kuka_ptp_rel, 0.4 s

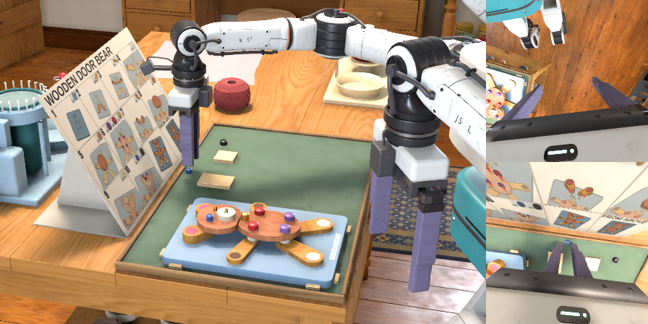R joints 89 59 -86 63 -92 93 31, 530 -492 848, 0 -1 -100, -44 -90 0, 25. L joints 115 46 -83 115 117 -104 73, 357 178 1020, 0 0 -100, 0 100 0, 128. Torso joints 271. Camera 750 1000 1601, -19 -87 -45, -98 21 1

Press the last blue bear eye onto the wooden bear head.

R: PTP_REL {A1 -2.13, A2 0.31, A3 -0.22, A4 0.44, A5 -0.07, A6 -2.30, A7 0.14}
